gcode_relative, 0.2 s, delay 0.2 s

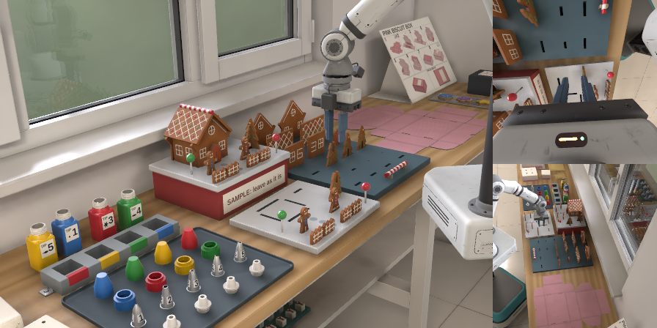R 233 408 158, 0 0 -100, -68 -73 0, 24. Base. Camera -1150 702 639, 93 -5 -36, -7 -100 -4

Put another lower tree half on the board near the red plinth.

G91 G1 X45.4 Y-7.1 Z-12.9 A0.0 B0.0 C-0.4 S24.1
